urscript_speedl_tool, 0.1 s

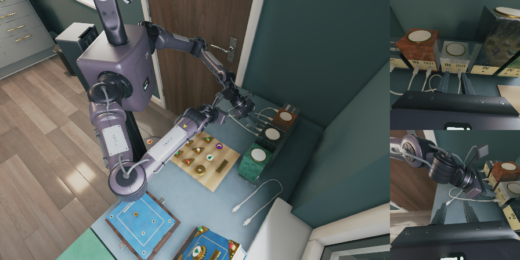R 133 668 610, 49 57 65, 79 1 -61, 40. L 311 748 601, 65 56 -52, -63 0 -78, 27. Base. Camera 835, 0 80 60, 100 0 0

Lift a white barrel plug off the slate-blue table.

speedl(in_tool([-0.032, -0.063, 0.101, -0.61, 0.00, 0.43]), a=5) # right
rq_move(161) # right
speedl(in_tool([-0.019, -0.166, -0.141, 0.03, 0.00, 0.02]), a=5) # left
rq_move(162) # left
set_base([0.000, 0.000, 0.00])
